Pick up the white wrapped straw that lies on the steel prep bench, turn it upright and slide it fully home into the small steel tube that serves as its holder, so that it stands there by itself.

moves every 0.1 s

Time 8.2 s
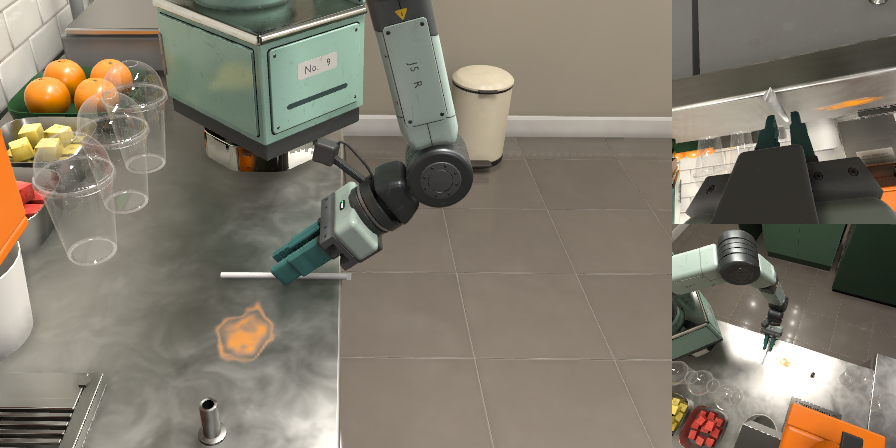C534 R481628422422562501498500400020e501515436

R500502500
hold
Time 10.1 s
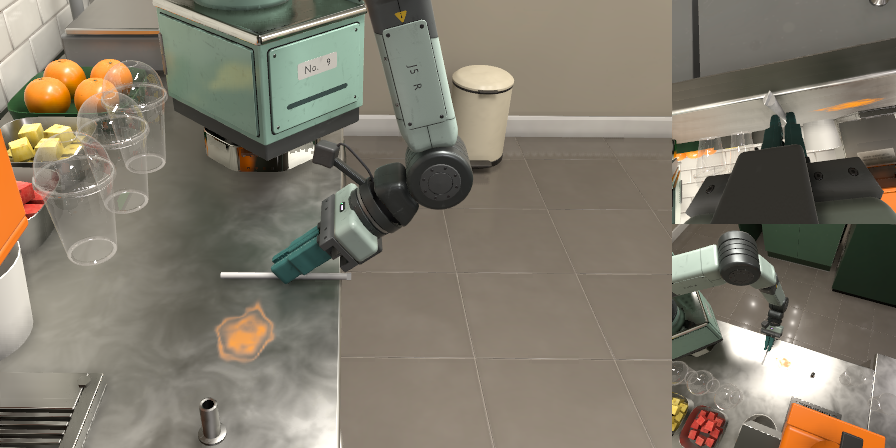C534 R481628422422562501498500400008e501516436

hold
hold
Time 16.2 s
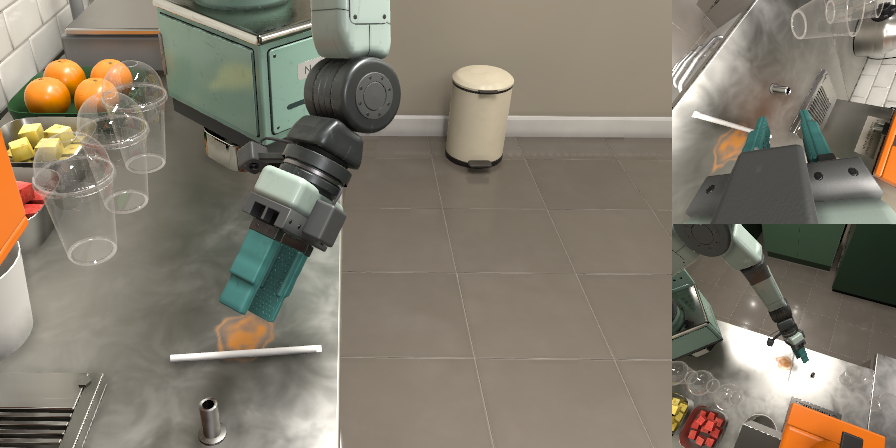C534 R477607379455571445462430440043e497491445

R504506508510496516500
R503506508511496516500
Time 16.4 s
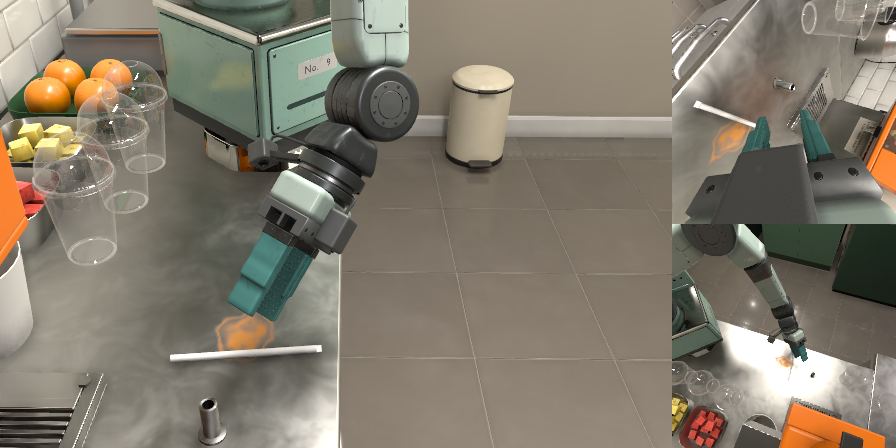C534 R478608380450570448470430435043e501493445

R503506508512496515500
R503506507513496514500
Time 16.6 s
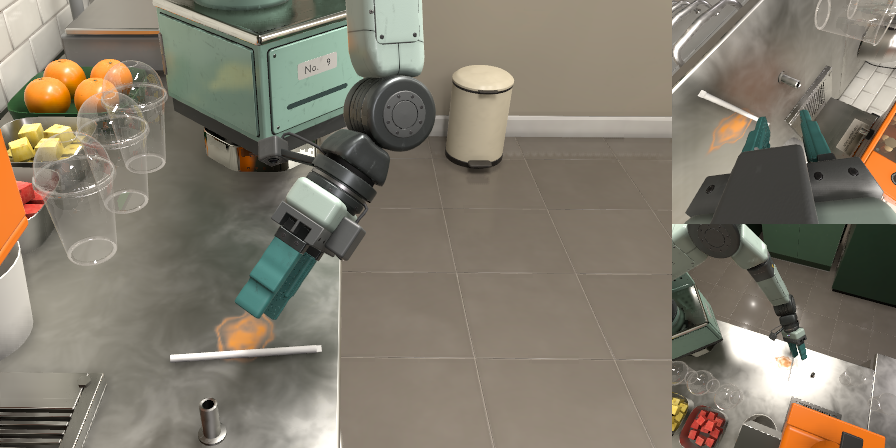C534 R479609382443568454481435427043e502496444

R503506507513496513500
R502506507514496513500
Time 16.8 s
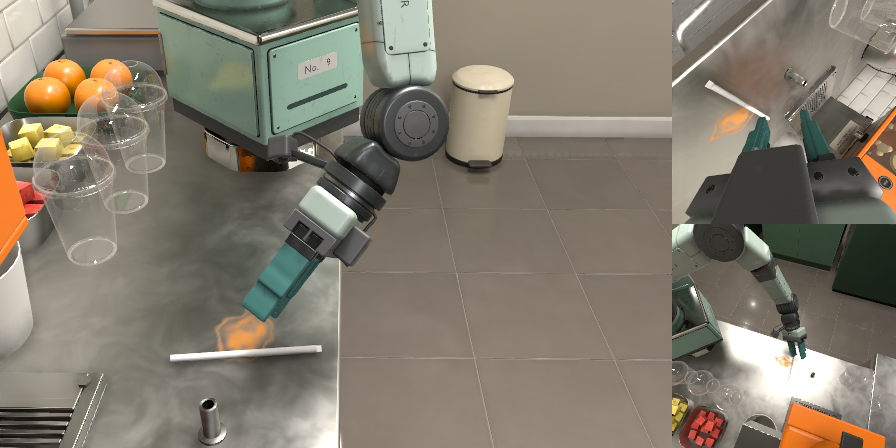C534 R479610383438567459489441420043e503499443

R502506507515497512500
R501507507516497512500
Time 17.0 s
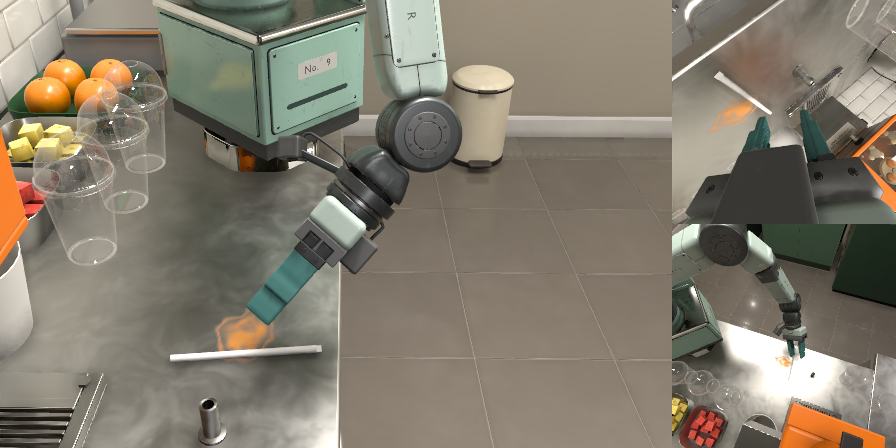C534 R480611384434566464494447415043e503501442

R501506506515497511500
R500506505516497510500
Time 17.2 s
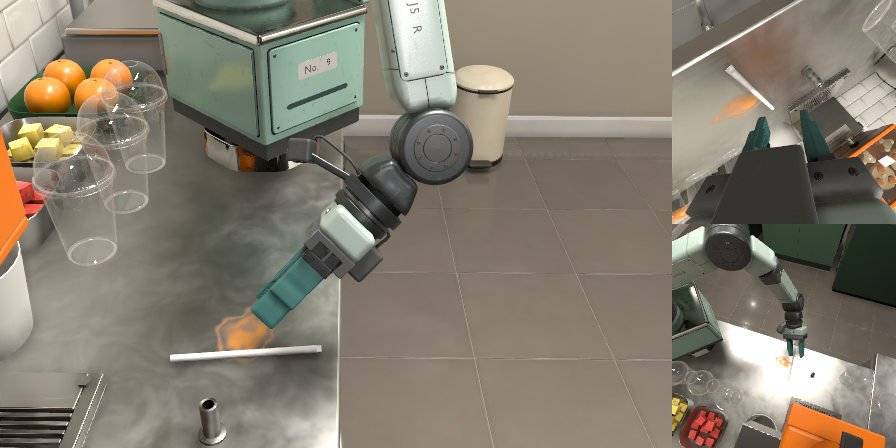C534 R480613386429564471501460409043e503505441

R499506505516498509500
R499506505517498508500
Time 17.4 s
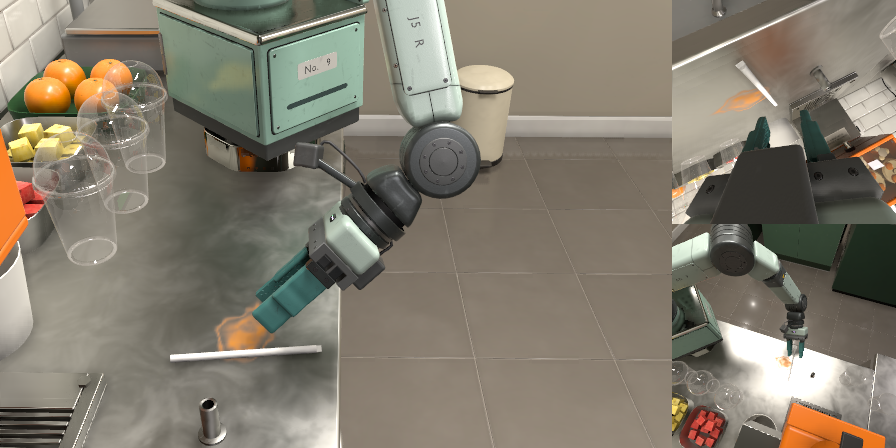C534 R480614387425563478504471404043e502508439

R499506504517498508500
R498505503517498507500
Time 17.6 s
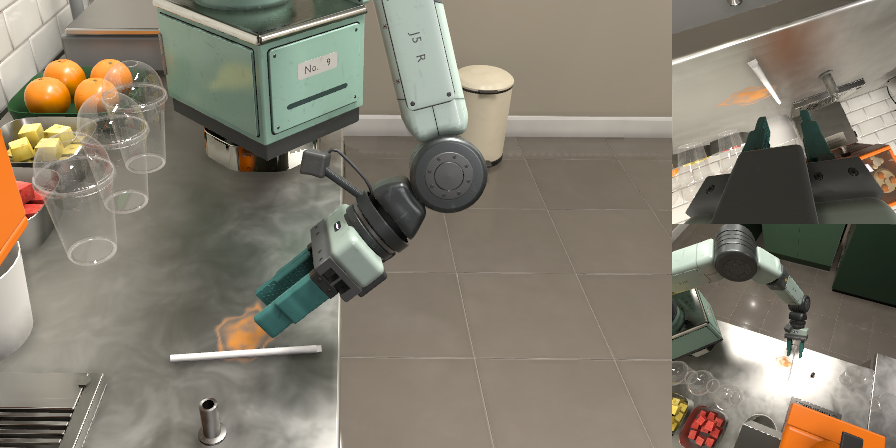C534 R480615388423562483506481402043e502512437

R497505503516498506500
R498505502512499504500
